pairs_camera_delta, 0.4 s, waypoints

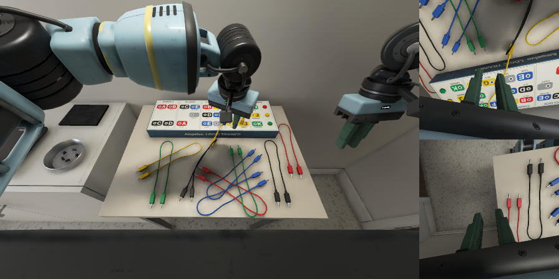R 350 8 374, 3 80 59, -100 8 -5, 22. L 62 -51 443, 7 49 87, -88 -37 28, 22. Base. Head 0 54. Camera 1263, 0 -59 -81

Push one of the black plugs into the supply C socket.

R: position x=+0 y=+0 z=+0 | L: position x=-75 y=+74 z=-32 rotation rx=-25.7 ry=-11.7 rz=+5.5
